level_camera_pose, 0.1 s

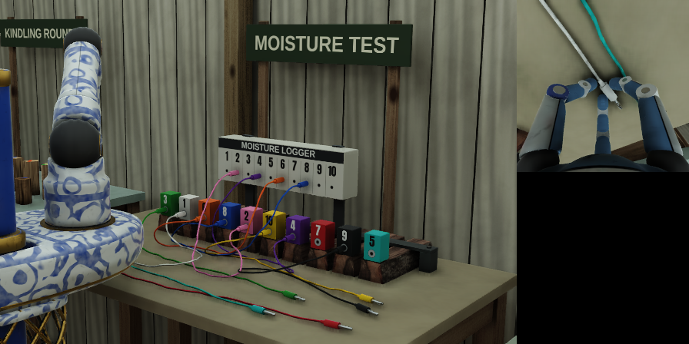R -453 569 2046, 1 100 -1, -93 1 37, 22, tips 0 -19 147, 17 10 147, -16 9 147. Base. Camera 1364, 0 18 98, 100 -1 0
R387642762501600499407501537022t500500500i500500500m500500500 B500500500

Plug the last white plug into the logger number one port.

R387643762501600499407501537021t500503500i497499500m502499500
